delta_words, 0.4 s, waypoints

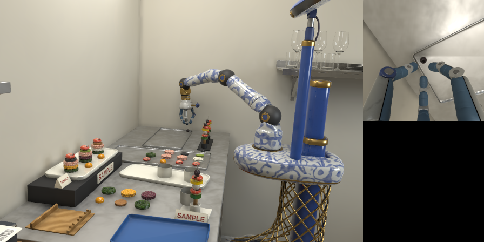R 55 426 2099, 10 99 2, -91 10 -39, 26, tips 0 -22 147, 18 10 146, -18 11 147. Base. Camera 498, 1 20 98, 100 -4 0

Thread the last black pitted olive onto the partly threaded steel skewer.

R right 2 down 14 away 1 tipaway 0 open 1t500500500i501500500m500500500 B500500500
